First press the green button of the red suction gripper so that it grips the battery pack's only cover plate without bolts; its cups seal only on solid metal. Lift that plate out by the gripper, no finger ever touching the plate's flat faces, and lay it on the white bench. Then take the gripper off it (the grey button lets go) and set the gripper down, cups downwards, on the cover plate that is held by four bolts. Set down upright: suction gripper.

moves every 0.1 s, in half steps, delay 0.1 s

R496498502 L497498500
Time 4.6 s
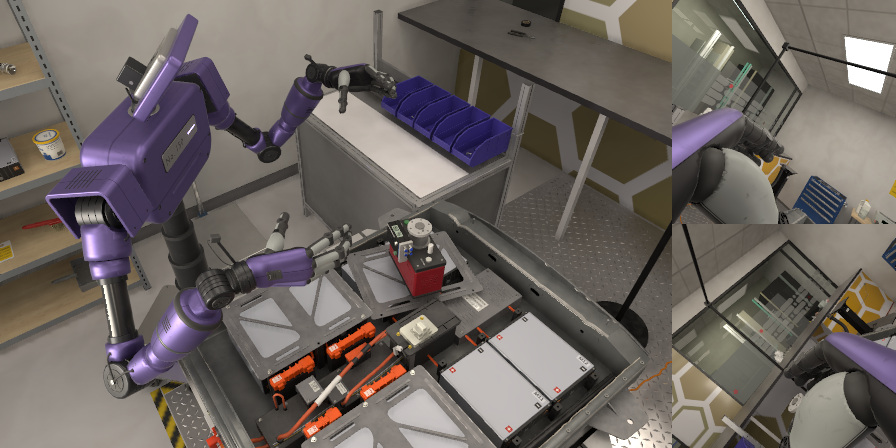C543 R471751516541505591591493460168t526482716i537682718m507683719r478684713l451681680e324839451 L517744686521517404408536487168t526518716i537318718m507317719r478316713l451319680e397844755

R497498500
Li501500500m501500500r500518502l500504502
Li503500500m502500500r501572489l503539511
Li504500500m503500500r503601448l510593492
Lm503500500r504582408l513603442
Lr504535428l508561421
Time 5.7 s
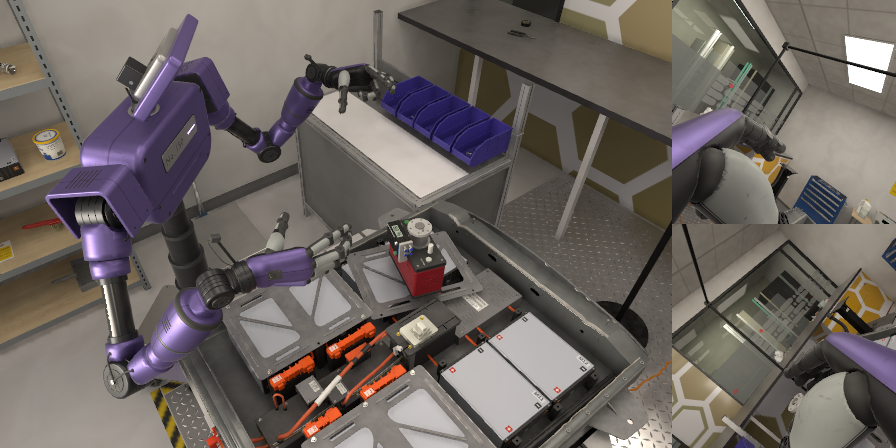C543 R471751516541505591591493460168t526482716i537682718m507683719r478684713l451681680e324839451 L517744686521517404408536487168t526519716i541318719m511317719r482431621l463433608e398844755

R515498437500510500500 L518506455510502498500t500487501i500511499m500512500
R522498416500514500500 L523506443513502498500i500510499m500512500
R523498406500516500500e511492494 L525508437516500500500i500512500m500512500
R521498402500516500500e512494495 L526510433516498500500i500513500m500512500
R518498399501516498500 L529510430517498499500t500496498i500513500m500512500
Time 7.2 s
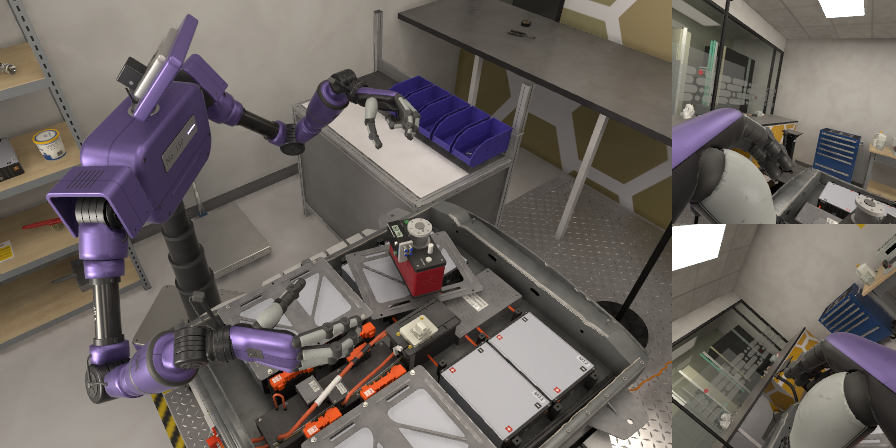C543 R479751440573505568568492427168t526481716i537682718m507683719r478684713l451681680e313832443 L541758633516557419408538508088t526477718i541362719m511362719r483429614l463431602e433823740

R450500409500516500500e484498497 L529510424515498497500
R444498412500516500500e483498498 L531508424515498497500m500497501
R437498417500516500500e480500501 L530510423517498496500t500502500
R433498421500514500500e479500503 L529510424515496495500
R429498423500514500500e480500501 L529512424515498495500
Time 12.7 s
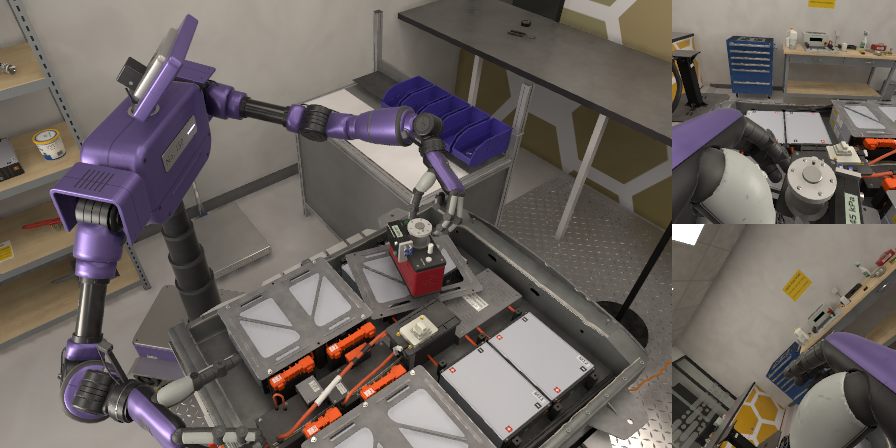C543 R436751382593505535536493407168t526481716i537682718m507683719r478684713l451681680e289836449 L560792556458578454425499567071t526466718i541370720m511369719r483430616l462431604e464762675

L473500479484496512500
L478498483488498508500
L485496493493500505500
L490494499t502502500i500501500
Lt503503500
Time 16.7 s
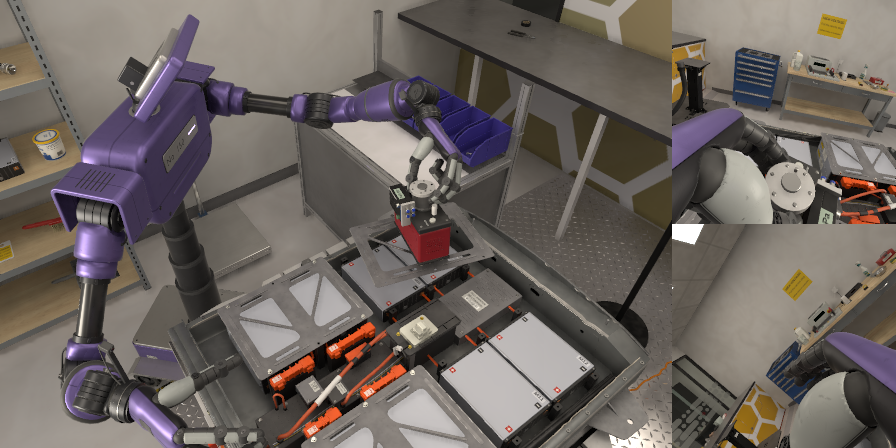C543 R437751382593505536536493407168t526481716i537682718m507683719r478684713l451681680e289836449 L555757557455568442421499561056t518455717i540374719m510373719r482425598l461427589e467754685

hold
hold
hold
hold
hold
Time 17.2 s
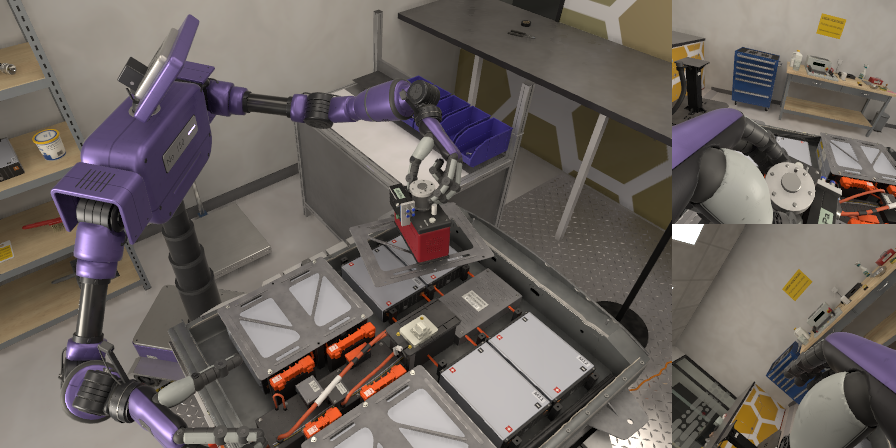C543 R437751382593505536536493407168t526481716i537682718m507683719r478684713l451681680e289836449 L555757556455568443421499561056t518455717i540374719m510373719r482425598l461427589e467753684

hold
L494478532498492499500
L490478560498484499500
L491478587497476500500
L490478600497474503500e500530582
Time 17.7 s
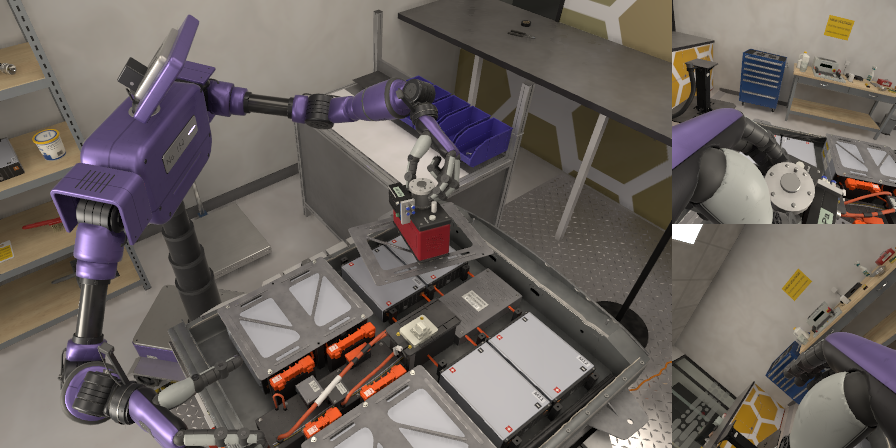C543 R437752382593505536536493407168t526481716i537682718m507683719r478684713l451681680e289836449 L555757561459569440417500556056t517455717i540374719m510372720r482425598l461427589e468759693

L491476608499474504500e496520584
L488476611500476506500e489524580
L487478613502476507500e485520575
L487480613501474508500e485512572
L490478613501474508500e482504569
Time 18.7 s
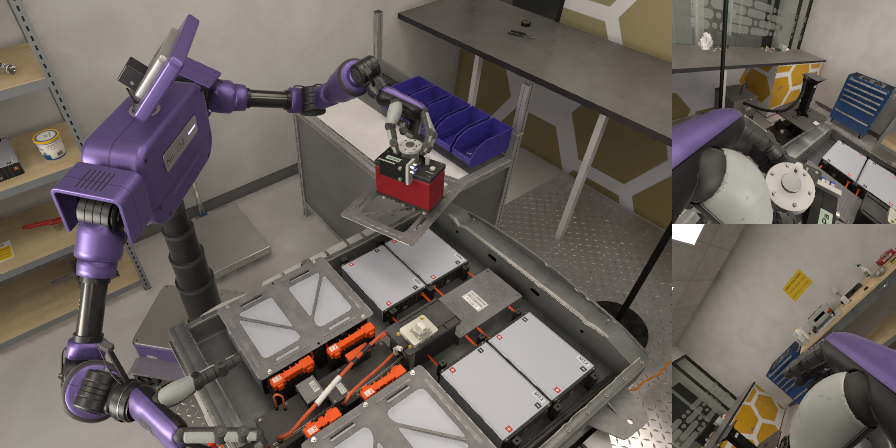C543 R437751382593505536536493407168t526481716i537682718m507683719r478684713l451681680e289836449 L551757616499567426400495497056t517455717i540374719m510373719r482425598l461427589e455778750

L484484610503476505500e477494551
L484486613503474505500e475492550
L485484612503474505500e475490547
L484484610503474505500e475490544
L481486611503476505500e475490542
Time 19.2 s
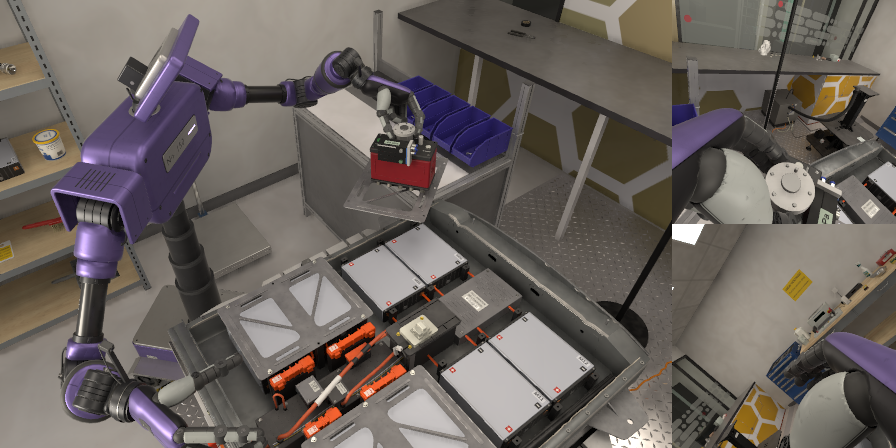C543 R437751382593505536536493407168t526481716i537682718m507683719r478684713l451681680e289836449 L549757645518567428405493470056t517455717i540374719m510373719r482425598l461427589e445779769

L481488611503476505500e474492539
L481488611502474504500e473488540
L481488611503474503500e473486537
L481488611503474503500e473486535
L481488611503474503500e471484536
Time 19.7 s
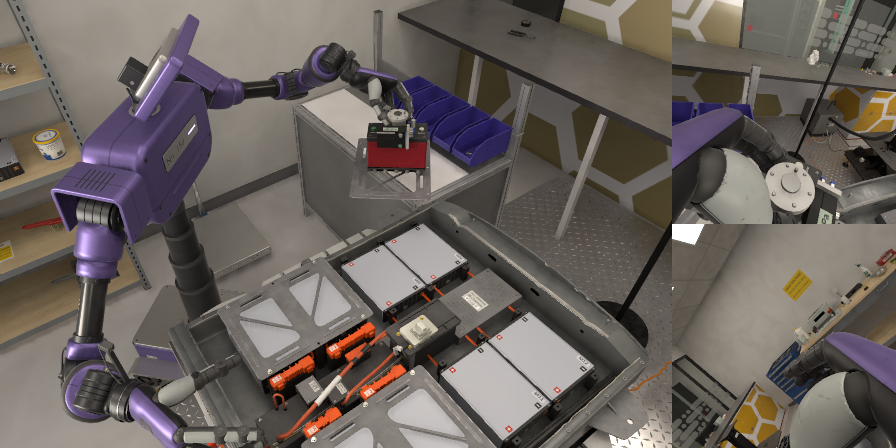C543 R437751382593505536536493407168t526481716i537682718m507683719r478684713l451681680e289836449 L546760673534567434416491447056t517455717i540374719m510372720r482425598l461427589e432778785

L480490612502474504500e472486532
L478492611502474504500e472488529
L479492609503474503500e472484529
L478492611503472503500e472486526
L480492612503472503500e472484526
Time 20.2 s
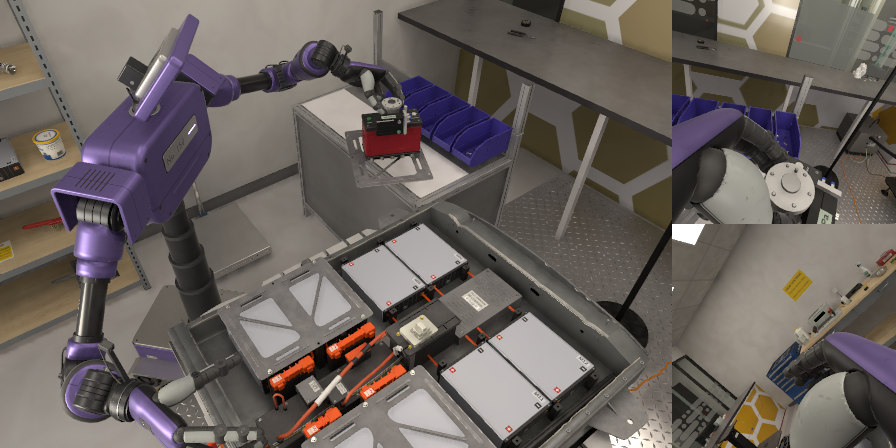C543 R437751382593505536536493407168t526481716i537682718m507683719r478684713l451681680e289836449 L542763700548567444431490428056t516455717i540374719m510372720r482425598l461427589e418774800

L480494612503474503500e472486523
L482502612503474503500e473486522
L487506610502474501500e472488520
L489516607502476501500e473492516
L492520604502478501500e475492513
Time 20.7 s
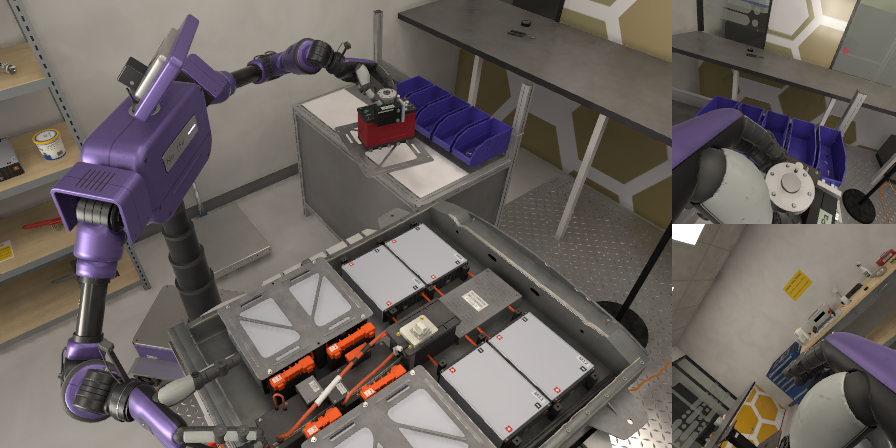C543 R437751382593505536536493407168t526481716i537682718m507683719r478684713l451681680e289836449 L540769728559568457449490415056t516455717i540374719m510372719r482425598l461427589e402767812

L494528601503480503500e481494510
L497532598502480501500e488496505
L499534589502482501500e493504502
L500534579503486500500e504510495
L499524565503488500500e512522492
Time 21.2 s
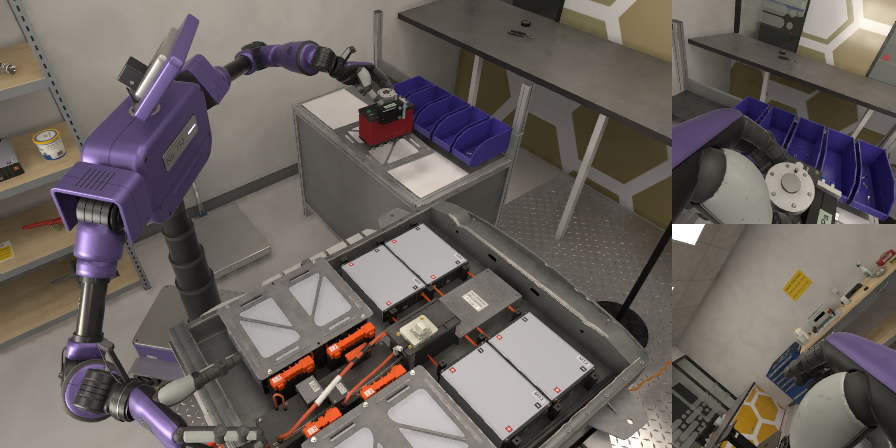C543 R437751383593505535536493407168t526481716i537682718m507683719r478684713l451681680e289836449 L542783753565568466463489408056t516455717i541374719m510372720r482425598l461427589e387757820

R493500496 L496512550503490500500e522534487
L494494532e526540485
Le530544484
Le533546483
L488474508e533546483
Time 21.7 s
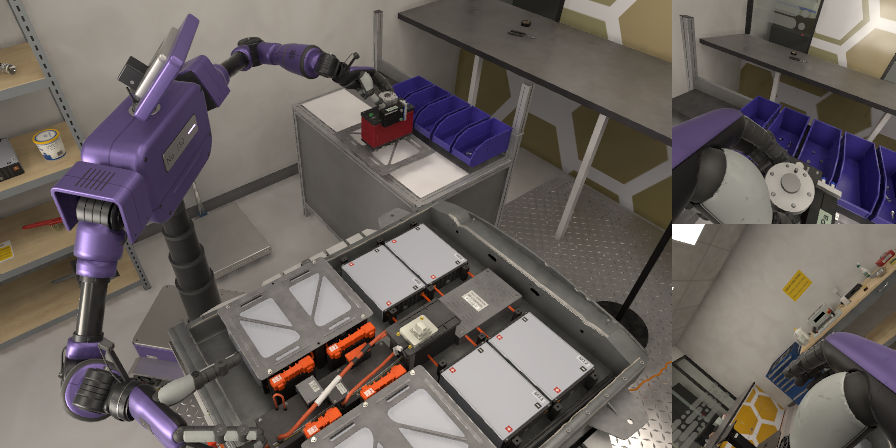C543 R437750383593505535536493407168t526481716i537682718m507683719r478684713l451681680e289835449 L545791763566569470467490406056t516455717i541374719m510372720r482425598l461427589e383754822

Le534546482
L489478506498498499500e530542484
Le532540485
Le530540484
Le532540485
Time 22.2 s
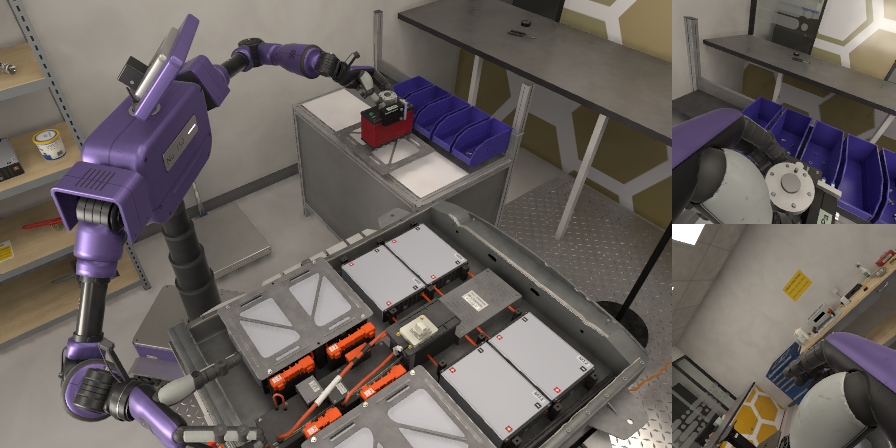C543 R437750383593505535536493407168t526481716i537682718m507683719r478684713l451681680e289836449 L545791764567569471469490406056t516455717i541374719m510372720r482425598l461427589e384754822

L489478504e529540485
L489478504500500500500e533538483
Le529540485
Le529536485
hold
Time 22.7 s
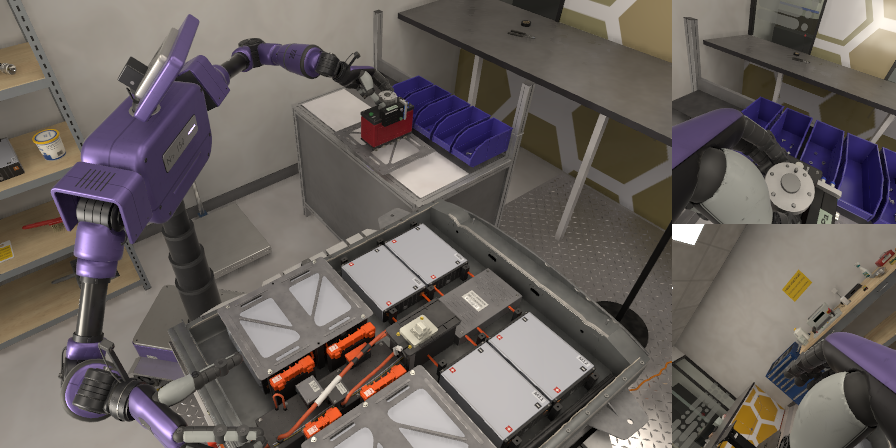C543 R437751382593505535535493407168t526481716i537682718m507683719r478684713l451681680e289836449 L545791763566569471469490406056t516455717i541374719m510372720r482425598l461427589e384755822

hold
L498494514
L506510524497498500500
L512522529497496500500
L512522526497496500500
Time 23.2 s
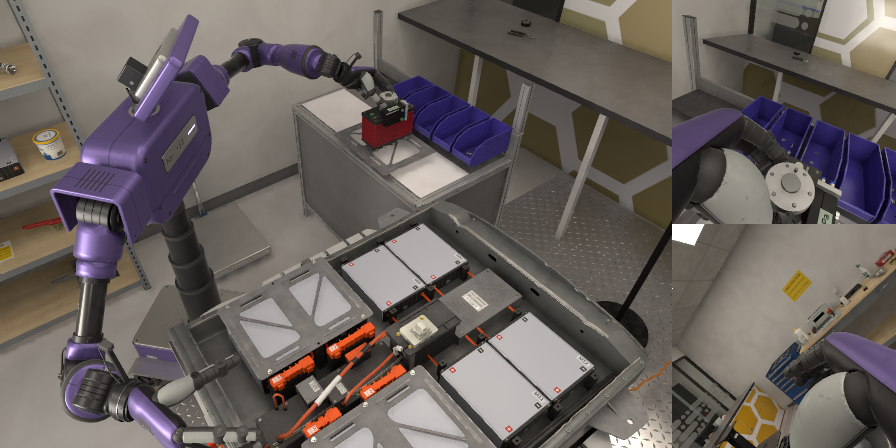C543 R437751382593505535535493407168t526481716i537682718m507683719r478684713l451681680e289836449 L546793765566569471469490405056t517455717i541374719m510372720r482425598l461427589e384755822

L503514518
L496502510
L491498508
L489500506
L488502505
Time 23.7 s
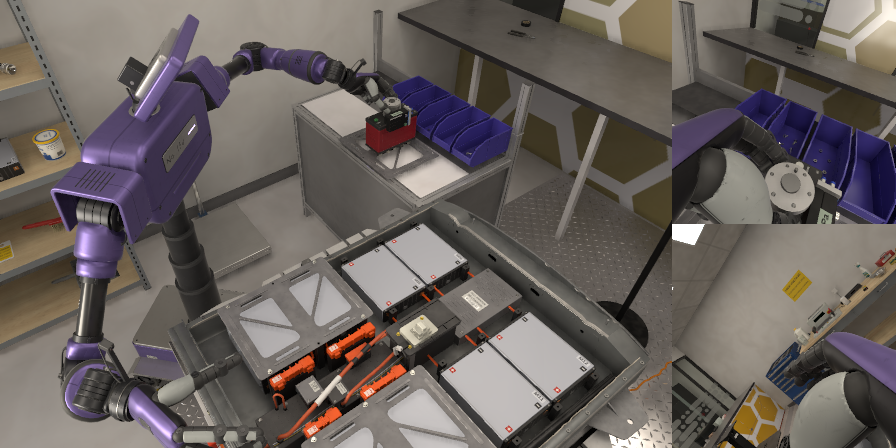C543 R437750382593505535536493407168t526481716i537682718m507683719r478684713l451681680e289836449 L550803769566569471470489405056t516455717i541374719m510372720r482425598l461427589e385759821

L489500504
L490490502
hold
L489488504499498502500
hold
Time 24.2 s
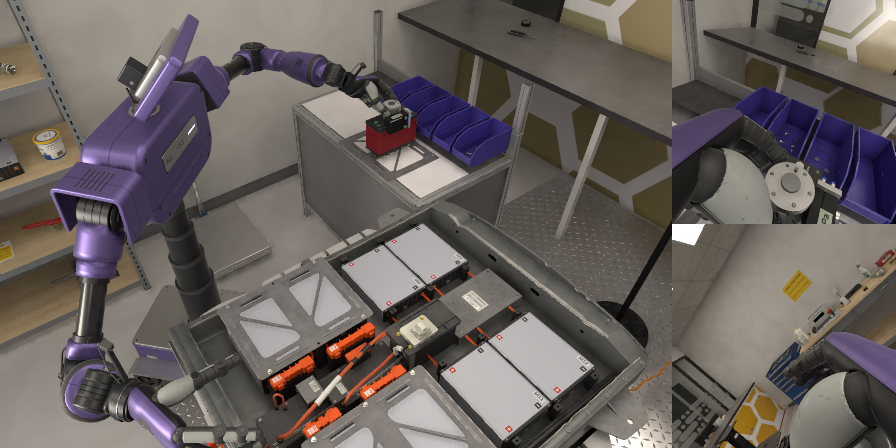C543 R437751382593505535536493407168t526481716i537682718m507683719r478684713l451681680e289836449 L550806770566569471470489405056t517455717i541374719m510372720r482425598l461427589e385759821

L494500500500498500500t508480496i499509498m500511497
L492496503t503493499i500503499m500504499
L489490504t500501500i500499500m500499500l500500501
L488490505500498503500t500502500i500498500m500498500l500500501
L485490505t500503500i500497500m500497500l501500500
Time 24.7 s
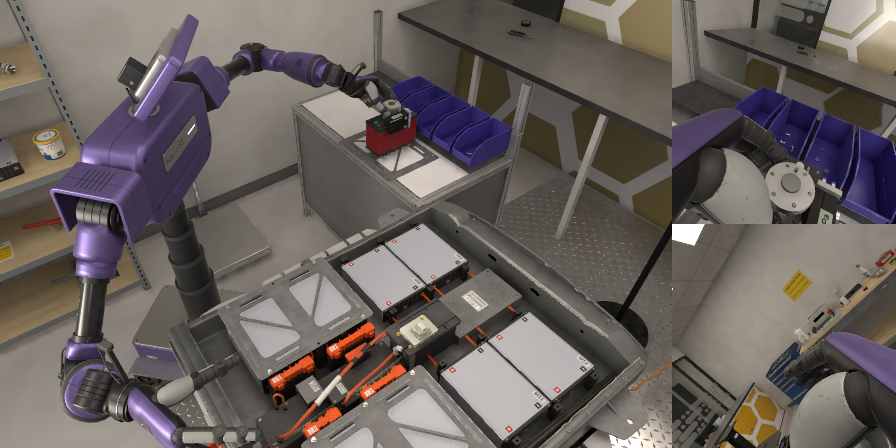C543 R437751382593505535535493407168t526481716i537682718m507683719r478684713l451681680e289836449 L550806770566569471471489405058t516456717i541373719m511371720r482425598l461427589e385760821

L485496505502500504500t501503500i500498500m500496500l501500499
L483500507502500507500t506509500i500498499r500503507l501503506
L471498509502502513500t510509500m500500499r500501507l500502506
L458492511504502517500t508505501m500503500r500502505l502505507e517510493
L445484521507504522500i501499500r501505507l502503506
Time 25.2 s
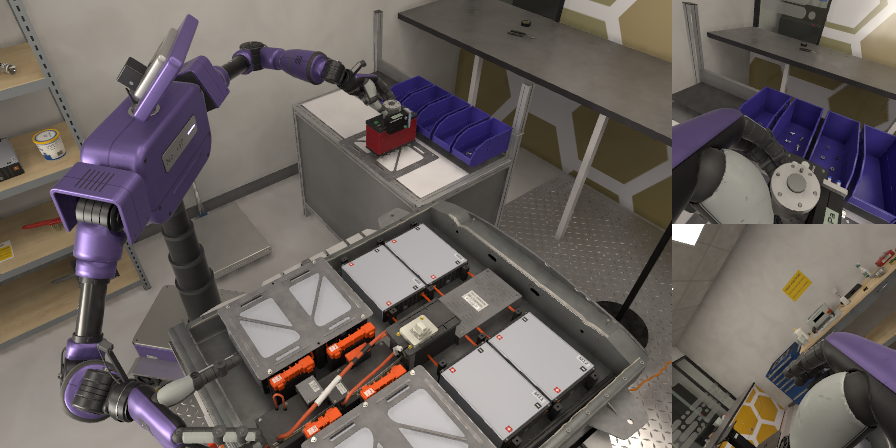C543 R437751382593505535535493407168t526481716i537682718m507683719r478684713l451681680e289836449 L547805770562573472471489405074t522466717i541366719m511367720r482427604l461429594e384758821

L443482530510506528500t501499500m500502500r500504507l502502505
L467482551516510522500i500501501r500502505
L499482571519514511500i500504501r500500503l501500503
L531482583520514499500i500504500r500499503l501500503
L551482579518514489500r500499503
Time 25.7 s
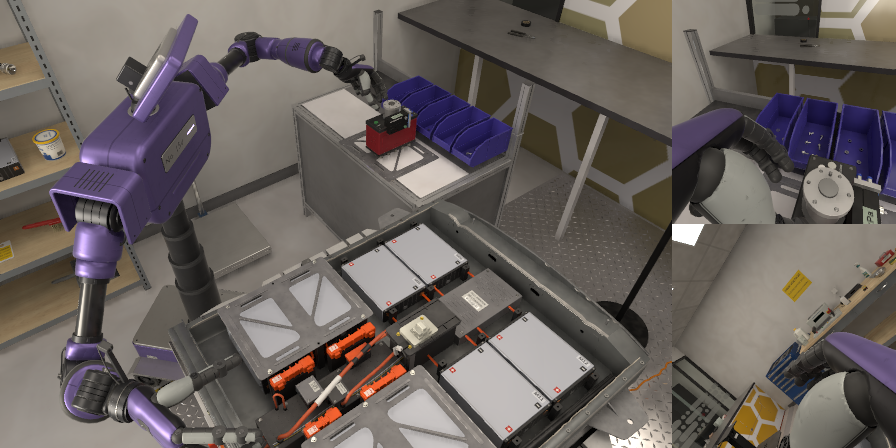C543 R436751382593505535536493407168t526481716i537682718m507683719r478684713l451681680e289836449 L537801781547586479466495406072t526467717i541367720m511370719r483431612l463432601e381748823

L562482572519514484500l500499502
L567482563520512483500
L569488536519508487500
L572496509518504494500
L573502489518502497500
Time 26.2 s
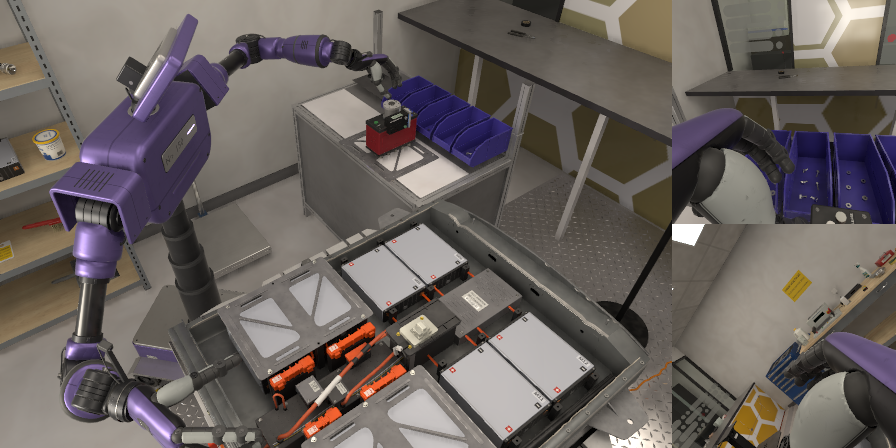C543 R436751382593505535535493407168t526481716i537682718m507683719r478684713l451681680e289836449 L556796798550585485452513413071t526467717i542370719m511370719r483430615l463432604e384753822

L572504472518500500500
L563508467517498499500e610580426
L546516471513498498500
L526524483508498497500
L509530492
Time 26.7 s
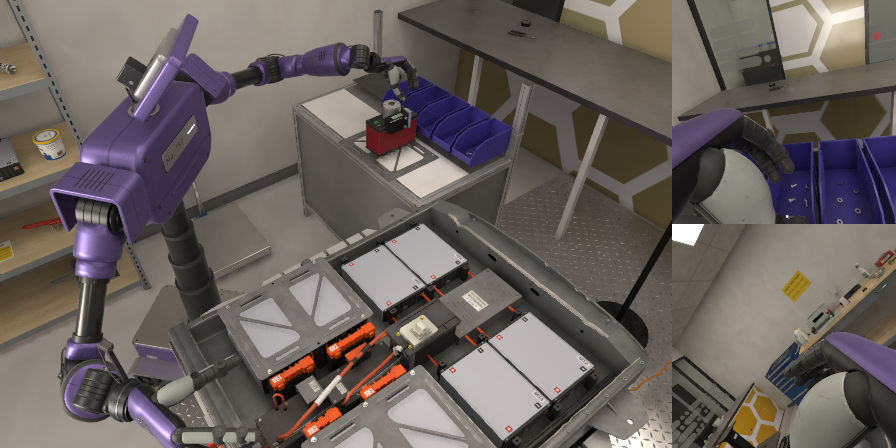C543 R436751382594505535535493407168t526481716i537682718m507683719r478684713l451681680e289836449 L572797794546589494449521417071t526467717i542370719m511370719r483430615l463431604e406772809

L500536497
L497536500
L497526500
L496512502
L496504499
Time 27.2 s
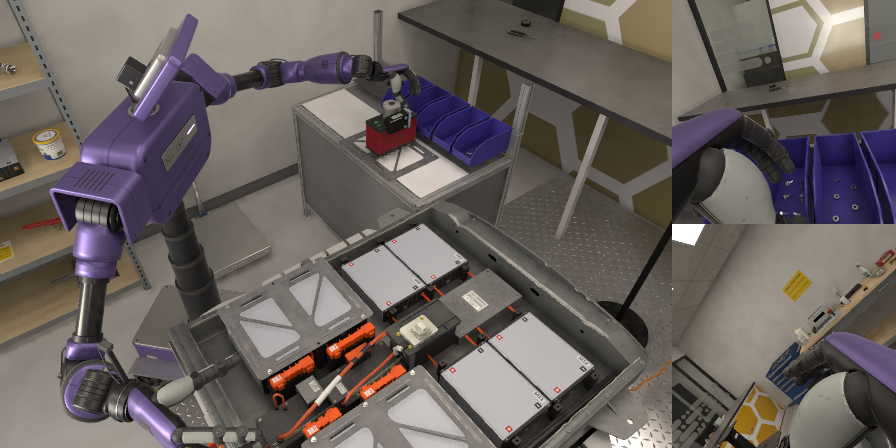C543 R436751382593505535536493407168t526481716i537682718m507683719r478684713l451681680e289836449 L575806793547588497450524417069t527465717i542370719m511370719r483430615l463431604e406775807

hold
Lt499503501
L494492500
L490468505t498504501
L473452516498500496500
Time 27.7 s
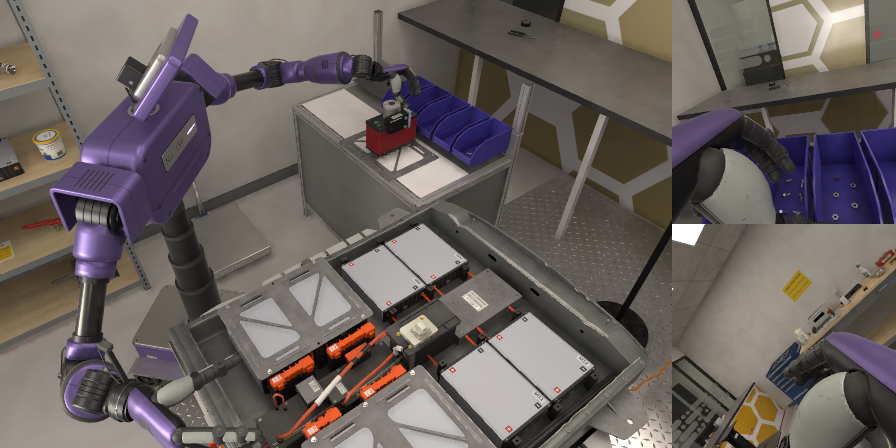C543 R436751382593505535535493407168t526481716i537682718m507683719r478684713l451681680e289836449 L575806793547588496450523417070t527465718i542370719m511370719r483430615l463431604e406775807

L441454531491498492500t500500499
L422470535484498491500e438452544
L420486528482498493500
L425498522484498497500t500499500
L424504505485498503500
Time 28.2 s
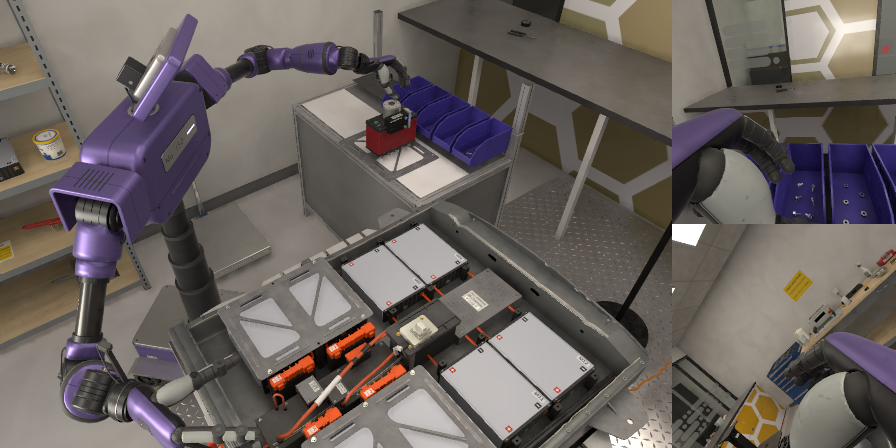C543 R436750382593505536536492407168t526481716i537682718m507683719r478684713l451681680e289836449 L562797798554583490453520414071t526467717i542370719m511370719r483430615l463431604e389760819

L415506482485494508500
L411510460488492514500
L418516445490492515500
L436520436490494515500
L455524432486496509500
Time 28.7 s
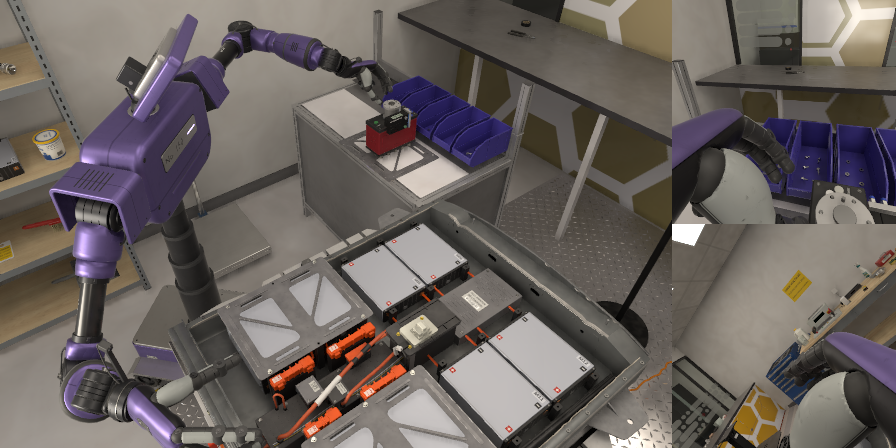C543 R436751382593505535535493407168t526481716i537682718m507683719r478684713l451681680e289836449 L540800789553583483459508409070t526466717i542370719m511370719r483430615l463431604e374736825

L487524439484498500500
L524520457488500490500
L545514476488502484500
L543510484489502482500
L532504488490502481500
